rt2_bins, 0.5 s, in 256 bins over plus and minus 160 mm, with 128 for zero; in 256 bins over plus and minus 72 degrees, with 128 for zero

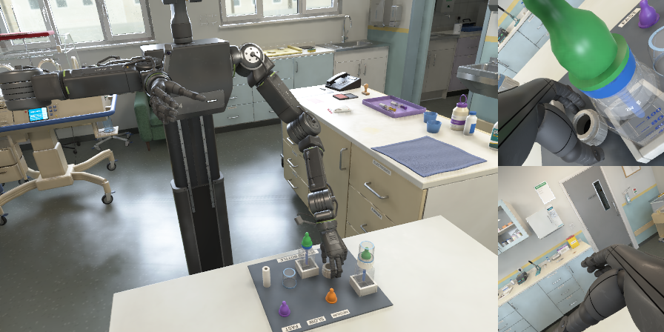R 527 -90 593, 70 65 -29, 70 -71 7, 81, tips 13 -10 103, 18 89 104, 3 90 105, -11 90 102, -24 88 86. L 550 257 27, 0 0 -100, -99 10 0, 55, tips 13 -5 105, 20 -73 105, 5 -72 105, -8 -34 55, -18 -32 50. Base. Camera 1230 -202 780, -85 28 -44, 35 93 -7

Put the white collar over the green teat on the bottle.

0 128 128 128 128 128 128 0 128 128 128 128 128 128 128 128 128 128 128 128 128 128 128 128 127 127 128 128 128 179 129 121 127 128 132 128 128 134 127 128 128 127 128 128 128 128 128 128
